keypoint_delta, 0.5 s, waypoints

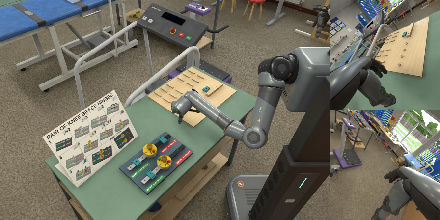R 821 666 1303, 1 100 0, 34 0 94, 96, tips 17 -13 122, 29 106 123, 6 107 125, -18 107 121. L 79 1024 1007, -5 100 8, 9 8 -99, 62, tips 17 -8 124, 27 -86 125, 6 -86 125, -13 -40 67. Base. Camera 1142, 0 70 72, 100 0 0

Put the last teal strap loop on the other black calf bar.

R500500500 L586500657470497495544504495t500500500i500500500m500500500r500500499 B500500500
